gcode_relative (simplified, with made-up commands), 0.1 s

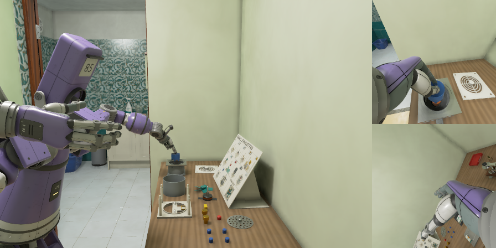R 427 -343 1379, 43 90 2, 84 -40 -36, 96, tips 15 -12 123, 21 106 124, 4 106 125, -13 107 122. L 301 785 1005, 50 18 -85, 34 -94 0, 1, tips 15 -35 124, 16 -57 126, 6 -45 63, -10 -43 55. Base. Camera 716 -848 1455, -20 97 -16, 98 20 -1

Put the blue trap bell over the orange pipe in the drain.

T2 G91 G1 X1.1 Y2.7 Z-2.2 A0.0 B0.0 C0.0 S0.0
